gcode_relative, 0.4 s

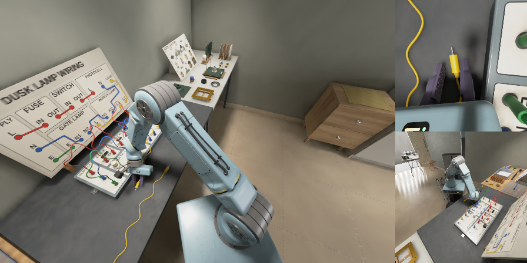R 328 385 16, -58 23 -78, 37 93 0, 27. Base. Camera 15 165 677, 63 -17 -76, -26 -97 0

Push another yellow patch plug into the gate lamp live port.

G91 G1 X0.2 Y0.4 Z-2.8 A-0.1 B-0.4 C0.1 S16.7
